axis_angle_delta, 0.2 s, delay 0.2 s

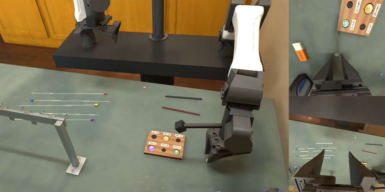R 252 -140 1004, 6 2 -100, -2 100 2, 75. L 552 234 826, 0 -1 -100, -97 -23 0, 26. Camera 980 160 1436, -72 -17 -67, -19 98 -5

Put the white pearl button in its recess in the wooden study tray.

right rotation: 0.65 -0.59 -0.47 0.1
left position: 0.0 0.2 -1.4; rotation: -0.07 0.03 1.00 1.1
